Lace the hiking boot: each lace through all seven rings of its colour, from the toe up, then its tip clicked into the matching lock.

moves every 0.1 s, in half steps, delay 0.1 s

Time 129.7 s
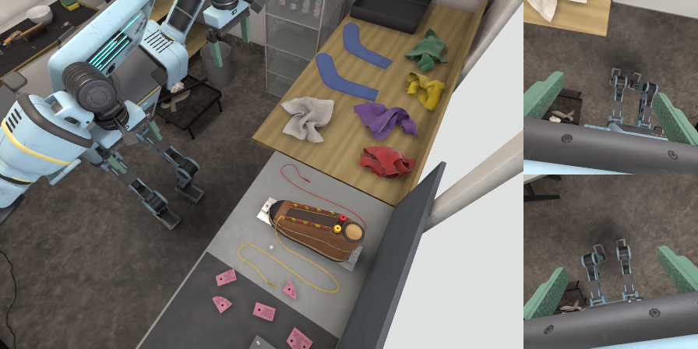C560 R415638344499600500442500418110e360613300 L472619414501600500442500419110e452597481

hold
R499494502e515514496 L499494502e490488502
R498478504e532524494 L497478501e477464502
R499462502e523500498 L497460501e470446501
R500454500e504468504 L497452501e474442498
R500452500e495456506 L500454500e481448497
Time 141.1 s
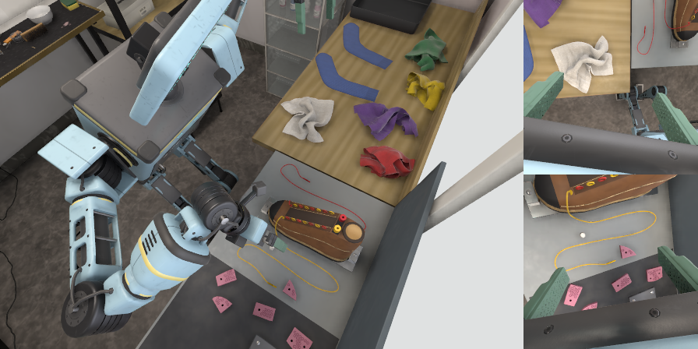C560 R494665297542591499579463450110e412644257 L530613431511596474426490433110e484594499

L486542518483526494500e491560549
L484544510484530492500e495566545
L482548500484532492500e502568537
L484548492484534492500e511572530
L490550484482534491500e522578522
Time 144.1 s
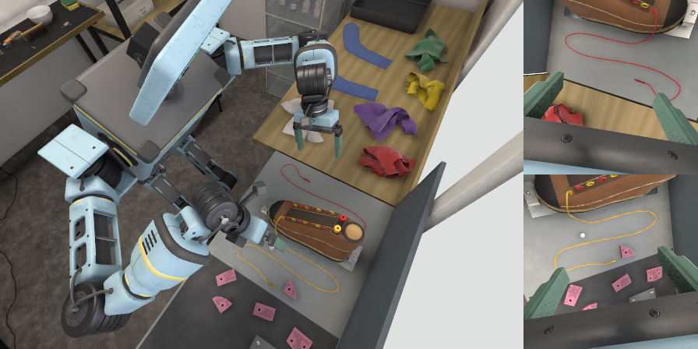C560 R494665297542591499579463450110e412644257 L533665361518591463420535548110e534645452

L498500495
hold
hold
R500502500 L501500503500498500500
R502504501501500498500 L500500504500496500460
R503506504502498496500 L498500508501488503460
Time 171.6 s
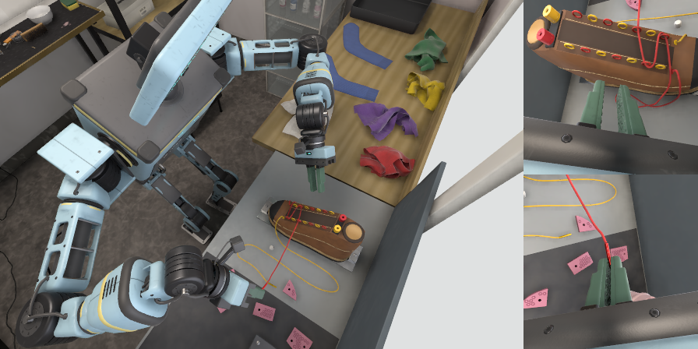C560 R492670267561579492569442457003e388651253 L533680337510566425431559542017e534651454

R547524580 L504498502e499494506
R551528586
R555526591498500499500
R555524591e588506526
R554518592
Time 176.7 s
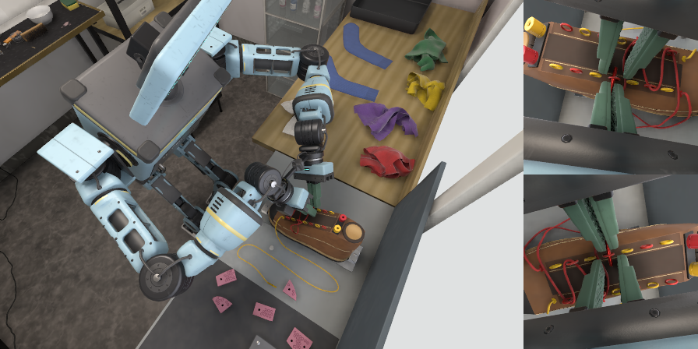C560 R527685321561579492569442456018e439658274 L531685326510566425431559542003e534654444

R500500500500500500482
hold
hold
L500500500
L500500500499500502514
hold
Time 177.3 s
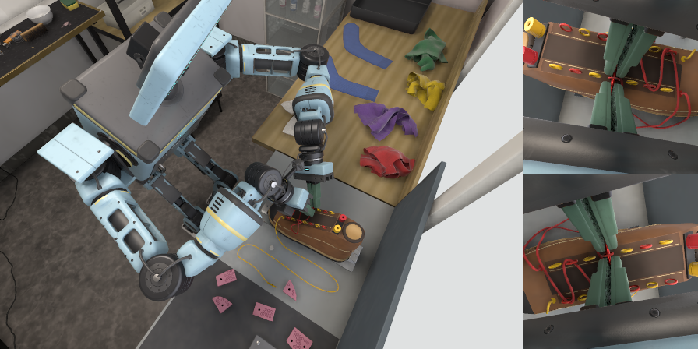C560 R527684321561579492569442456003e439658274 L531685326510566425431559543003e534654444

L500500500500500500500
hold
R498500499 L497498501
R497500496 L497496501
R495498493 L494488504e501488503
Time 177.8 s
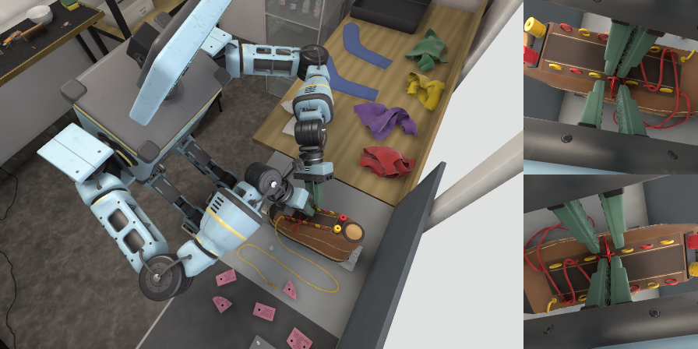C560 R527685321561579492569442456003e439658274 L530685326509565425431559542017e534654444

R493494487 L487480507e502482505
R488490485 L485478504
R483486480 L486486497497502501500
R482484478 L488490485496504503500
R484488478 L488496476496504503500
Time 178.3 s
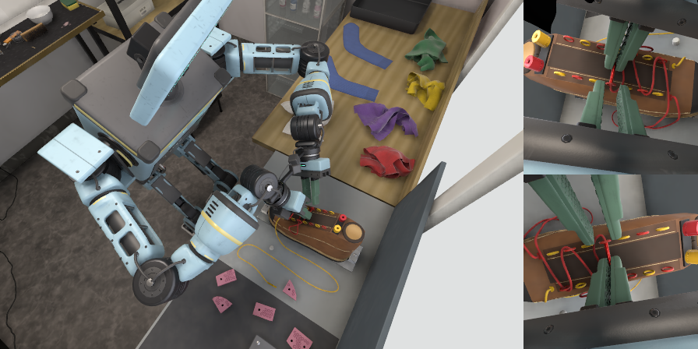C560 R524683318561579492569442456003e436657271 L527681327509565424431559542017e535652444

R488494480 L487498469495504502500
R491496487 L487500469494504504500
R496498491 L490502475496504503500
R497498496 L497506483497502501500
L502508487497502501500
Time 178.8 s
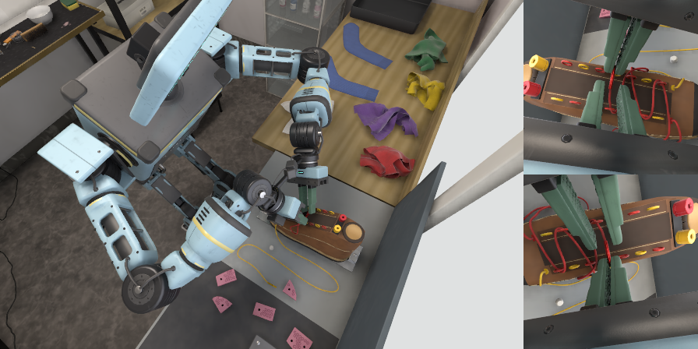C560 R521681313561579492569442456003e432657268 L524681320504562422431559543017e534653438

R500500500 L504508493
L504506497
hold
hold
hold
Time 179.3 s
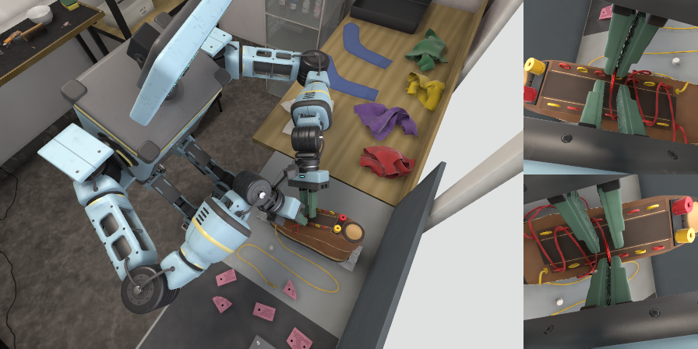C560 R521681313561579492569442456003e432657268 L525682318503561421431559543017e534655437

L500500500500500500483
hold
hold
hold
R500500500500500500515
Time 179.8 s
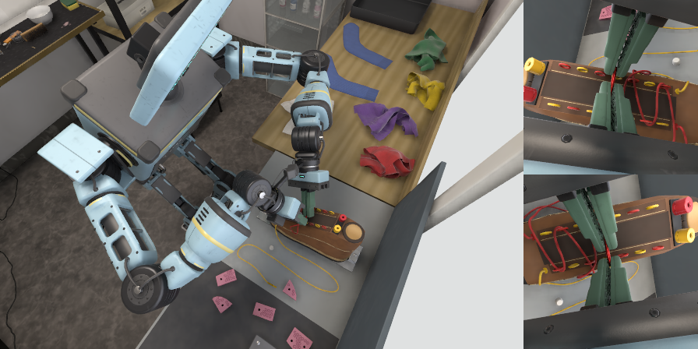C560 R521681313561579492568442456003e432657268 L525682318503561421431559543003e534655437

hold
hold
hold
R501500498500498500500
R501500498504496497500
R503500495510492494500 L502498501504496497500
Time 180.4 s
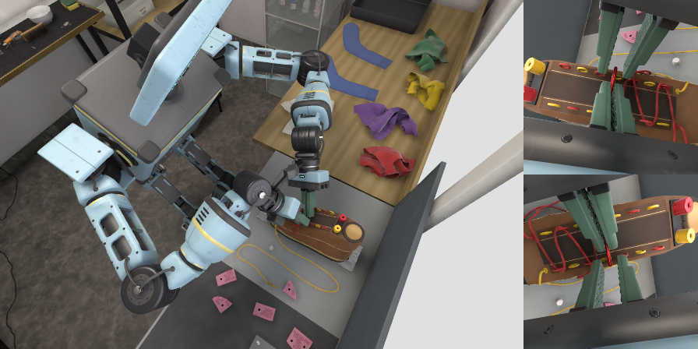C560 R521681313561578492569442457018e431657268 L525682318503561421431559543003e534655437

R505498491515486492500 L504496502510492494500
R505498491521482490500 L505494503516486490500
R507498490522480487500 L507492504522482488500
R507498490523480485500 L507490504522482487500
R507498490521482486500 L508490502523480485500
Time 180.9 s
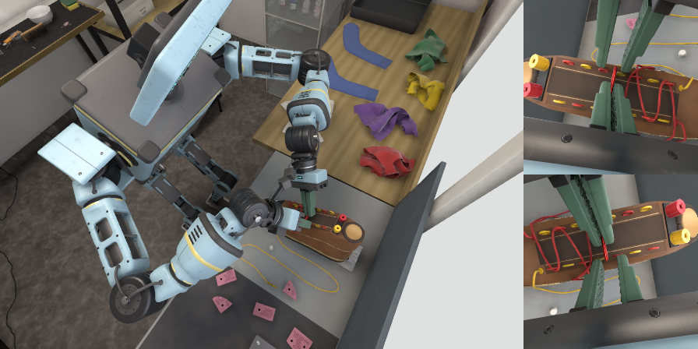C560 R522680311568572512569442457018e423662264 L526681319515569429431559542003e534650433

R507500490516486490500e473512491 L510492503523480485500e493458456
R509506491510492494500 L510494503522482488500e490462457
R508510493506496496500 L511498501518486491500e491476464
R506512496 L510506498513490493500e493490474
R505506498 L508508497e496494487
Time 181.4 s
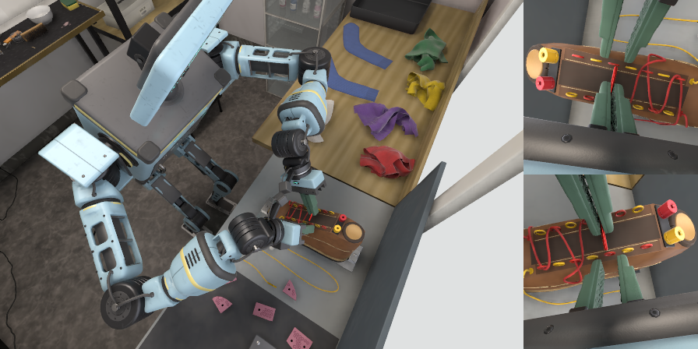C560 R524681308572564528569442457018e417666262 L528679319534578448431558543003e532641421

R502504501 L505508498
L503506499500500500500
hold
hold
hold
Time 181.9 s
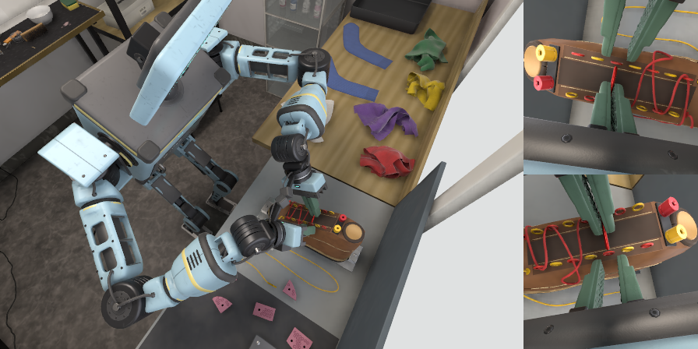C560 R525682308572564528569442457018e417666262 L530681319536579450431559543003e531641420

R502500501 L498500495
R502498501501498498500 L496500491
L494502486
R501500498 L491504482
L493504483
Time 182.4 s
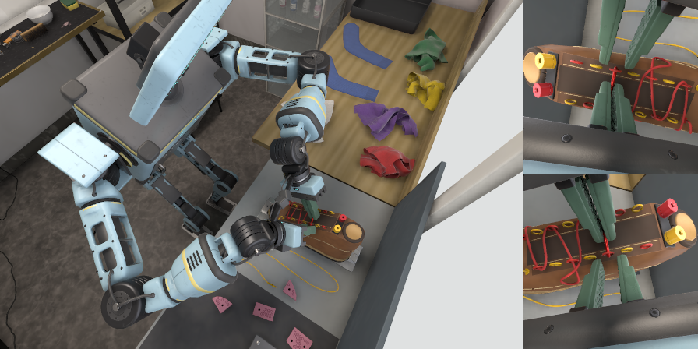C560 R525681308572563529569441457018e417666262 L529681317536579450431559543003e531641418

L495502488
hold
hold
R500500500500500500482
hold
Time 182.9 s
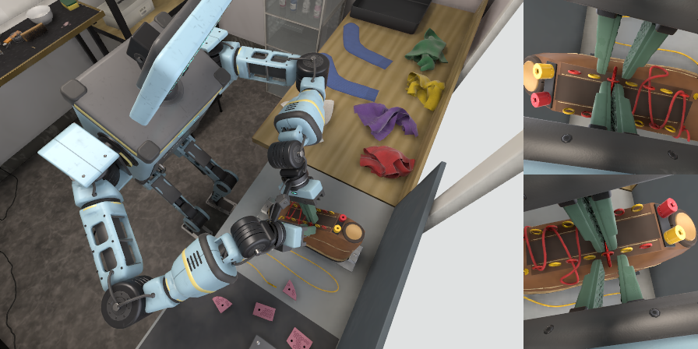C560 R525681308572563529569441457018e417666262 L528682314536579450431559543003e530641415

hold
hold
L500500500500500500514
hold
hold
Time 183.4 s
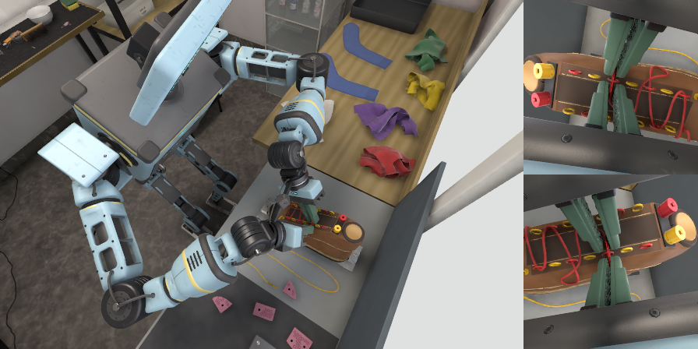C560 R525681308572563529569441457003e417666262 L528682314537579450431559542015e530641415

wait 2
R497502496
R496502491
R491504482 L497498501
R488504474 L495494502
R483498467496502503500 L491486504
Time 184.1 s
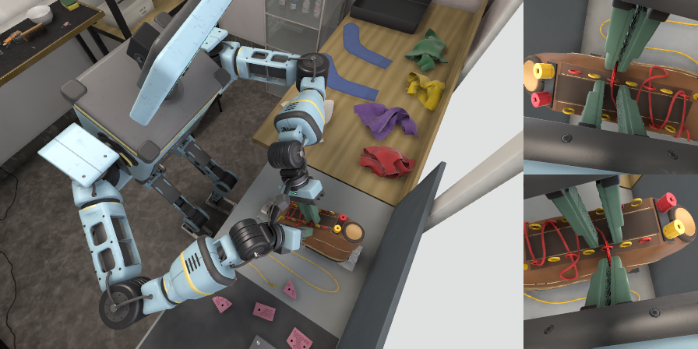C560 R524682306572563529568441457003e416667261 L527681314536579450431559542017e530641415

R477488457494506504500 L489480508
R469476442490508506500 L492480512
R460470428487512509500 L497482514496502503500
R456464419486514511500 L507486517493506505500
R454462418486514511500e460458482 L516492522490508506500
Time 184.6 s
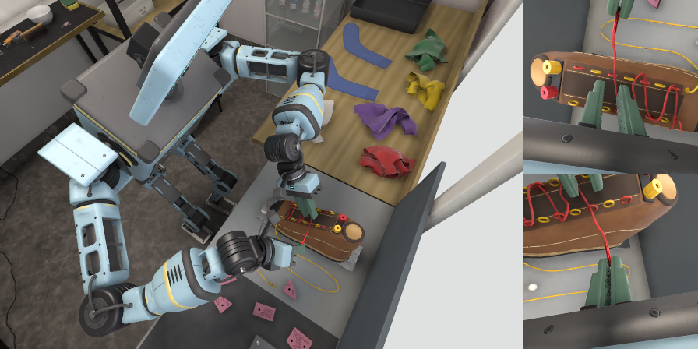C560 R517678292571568520568441457003e408662257 L526677317536578449431559542017e531639417

R453462416484514510500e461458485 L527494527487510507500
R453462416484514510500e463464488 L531494531487514509500
R453462416484514510500 L536492536483516512500
R457464422484512510500 L537492537481516511500
R465470435487510509500 L537492537481514511500
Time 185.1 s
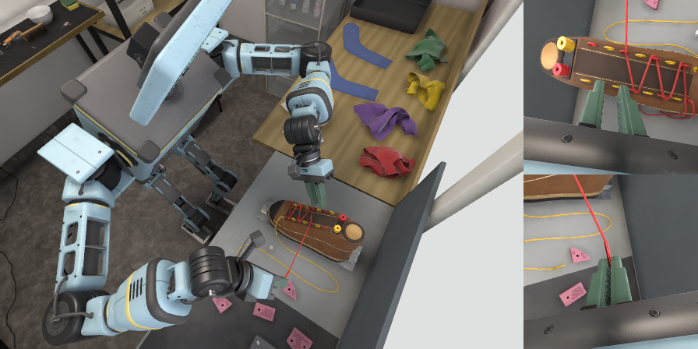C560 R504667270566575501568441457003e397652254 L532675324523574436431559543017e534644434

R477478457492508507500 L531494531484512510500
R493492487496504504500 L526496524489510508500
R510504516497502501500 L520496519491508504500e497504532
R528512546 L514498512494506504500
R540518567 L508500506496504503500
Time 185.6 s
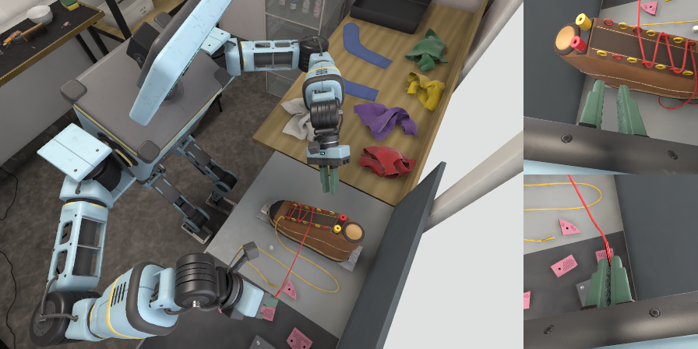C560 R499663262561579491569442457003e395649253 L540673332510566425431559542017e534649449

R549524581 L504500504
R554526588e567506518
R555526591e573504524
R553522590e577508530
R553518590e579506535 L499502497
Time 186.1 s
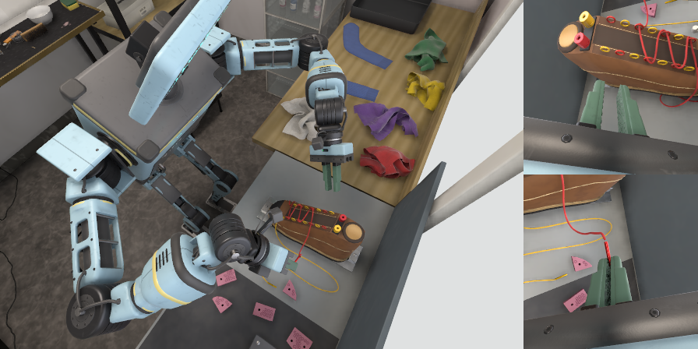C560 R513669283561579492569442457003e413651258 L542673333508564424431559543017e534649451

R554512592e577498539
R554508592498500499500 L498502495
R553504590 L496502489
R551502584 L495504484
R545502574501500498500 L494508481
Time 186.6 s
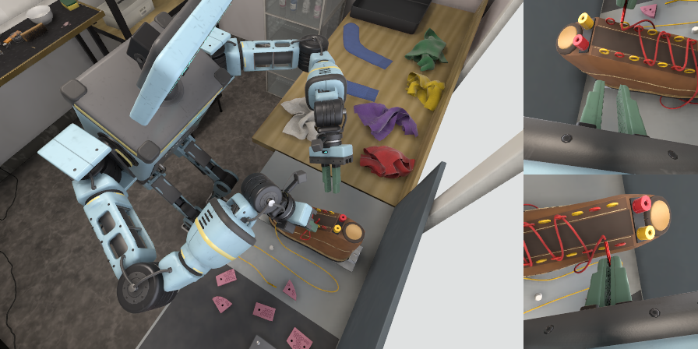C560 R528673309561579491569442457003e435651269 L541673332508565424431559543017e534649449

R535502556 L494508481
R523502539 L495506484
R511502519 L495502488
R504500506 L496502494
R500500500
